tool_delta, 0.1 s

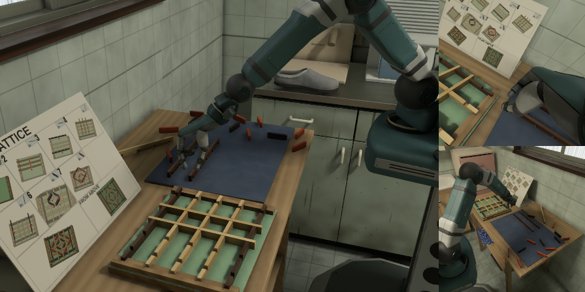R -68 578 1029, -6 94 -34, -97 2 24, 7, tips 15 31 124, 15 62 126, 6 44 74. Base. Camera 662, 1 45 89, 100 -1 0

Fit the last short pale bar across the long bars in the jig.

R470542488498506516499t500500500i500500500m500500499 B500500500
